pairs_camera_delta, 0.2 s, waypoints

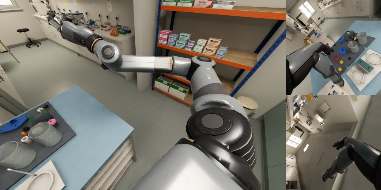R -274 -281 403, -34 -84 42, -85 9 -52, 96, tips 17 -13 122, 29 106 123, 6 107 125, -13 40 67. L -576 245 66, 0 71 71, 62 56 -56, 96, tips 17 13 122, 29 -106 123, 6 -107 125, -18 -107 121. Base. Head -38 45. Camera 618, 0 -71 -71

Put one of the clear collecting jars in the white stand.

R: position x=+40 y=+16 z=+104 rotation rx=-16.0 ry=+9.9 rz=+4.2 thumb thumb_x=+0 thumb_y=+0 thumb_z=+0 index index_x=+0 index_y=+0 index_z=+0 middle middle_x=+0 middle_y=+0 middle_z=+0 ring ring_x=+0 ring_y=+0 ring_z=+0 | L: position x=+0 y=+0 z=+0 rotation rx=+0.0 ry=+0.0 rz=+0.0 | head pan=+0.1 tilt=+0.0
